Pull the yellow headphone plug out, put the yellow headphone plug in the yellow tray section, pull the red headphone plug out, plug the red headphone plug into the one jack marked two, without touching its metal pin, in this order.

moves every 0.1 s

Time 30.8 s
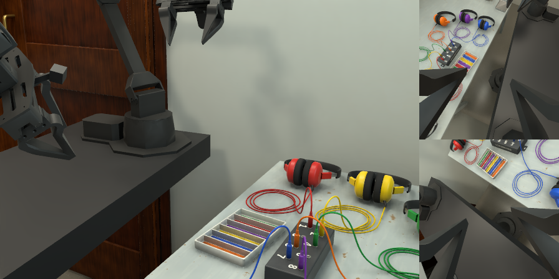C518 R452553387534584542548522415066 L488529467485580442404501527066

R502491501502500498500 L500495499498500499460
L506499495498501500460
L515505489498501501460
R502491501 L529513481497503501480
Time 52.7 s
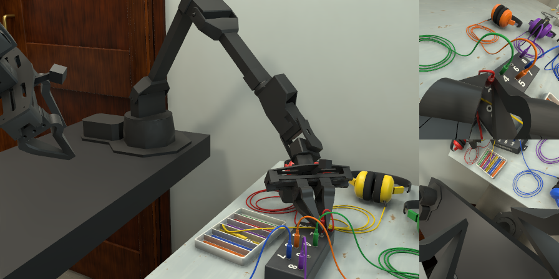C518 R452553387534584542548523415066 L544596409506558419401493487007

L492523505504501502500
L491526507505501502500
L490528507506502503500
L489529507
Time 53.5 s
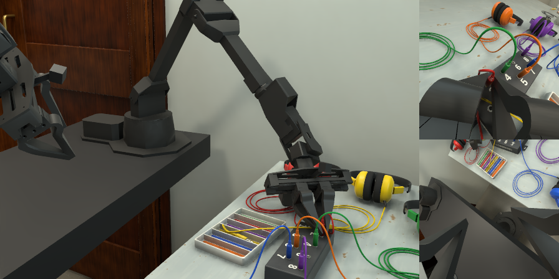C518 R452553387534584542548523415066 L544598409506558418401493487007

L499497498500500499500
L500489496499500498500
L501487495
hold
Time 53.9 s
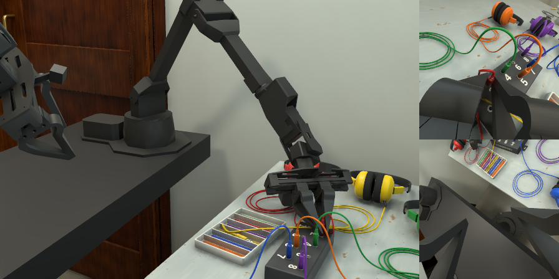C518 R452553387534584542548523415066 L544598409506558419401493487007

hold
L501487495498501498533
hold
hold
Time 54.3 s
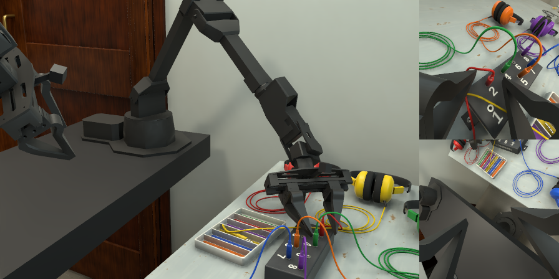C518 R452553387534584542548523415066 L544598409506558419401493487040

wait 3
L501482501
L500477507497501499500
L498467516
L500454523497499499500
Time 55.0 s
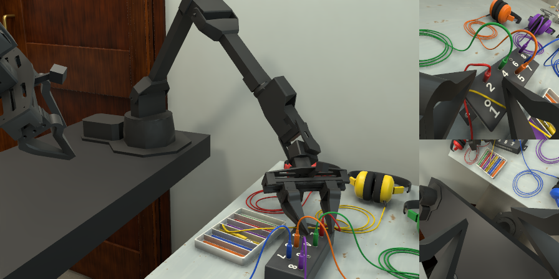C518 R452553387534584542548523415066 L542598410505559419401492489040

L501443528
L501436529498499498500
L500433526
L501434522499500497500
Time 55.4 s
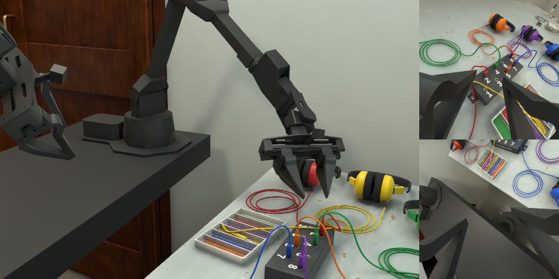C518 R452553387534584542548523415066 L541584419505558419401491487040

L503441515
L505449509498500496500
L506461504
hold
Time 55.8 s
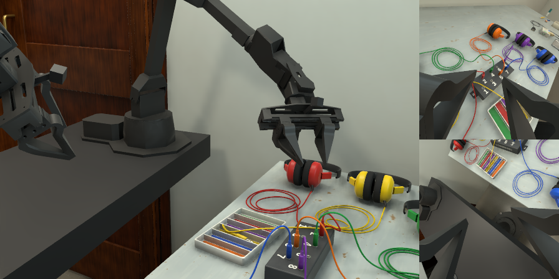C518 R452553387534584542548523415066 L541574423504560420401491488040

hold
hold
hold
hold
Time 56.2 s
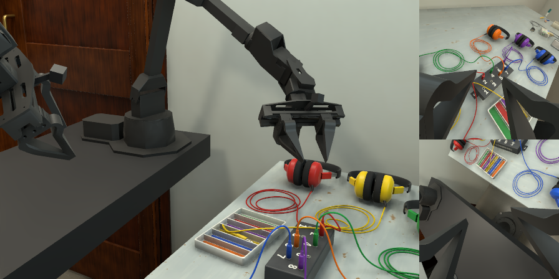C518 R452553387534584542548523415066 L541572424504560420401491488040

hold
hold
hold
hold
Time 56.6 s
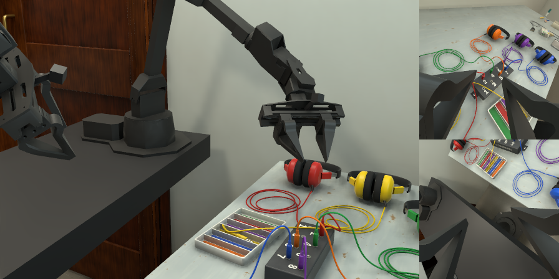C518 R452553387534584542548523415066 L541572424504560420401491488040

done
